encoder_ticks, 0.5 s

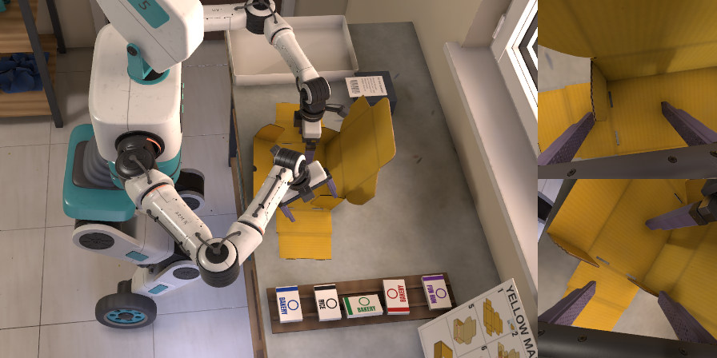R joints 98 57 -93 117 82 -75 -50, 484 -209 67, 34 12 -93, 87 35 36, 118. L joints 91 11 -91 79 -89 89 -114, 487 10 15, 0 0 -100, -3 -100 0, 127. Torso joints 209. Base. Camera 204 -1147 1613, 9 55 -83, 100 -5 7
3166,2701,988,3383,2983,1191,1476,118,3078,2171,1012,2945,1032,3063,752,127,209,0,0,2048

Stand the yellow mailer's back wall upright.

3087,2841,969,3515,2860,1349,1426,116,3073,2161,1001,2932,1029,3066,759,128,207,0,0,2048
